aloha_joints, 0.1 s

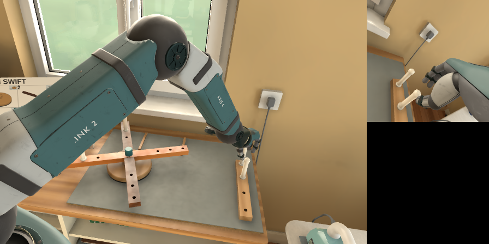R joints 24 54 88 -14 0, 713 -270 157, 23 -10 -97, 88 -39 25, 33, tips 15 23 125, 24 71 126, 6 70 126. Torso joints 697. Base. Camera -17 -309 706, 79 30 -54, 40 -91 7
[0.413, 0.950, 1.532, -0.241, 0.005, 0.34, 0.015, 0.023, 0.125, 0.024, 0.071, 0.126, 0.006, 0.070, 0.126, 0.697, 0.000, 0.000, 0.000]

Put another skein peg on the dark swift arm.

[0.417, 0.995, 1.382, 0.003, 0.003, 0.34, 0.015, 0.023, 0.125, 0.024, 0.071, 0.126, 0.006, 0.070, 0.126, 0.697, 0.000, 0.000, 0.000]
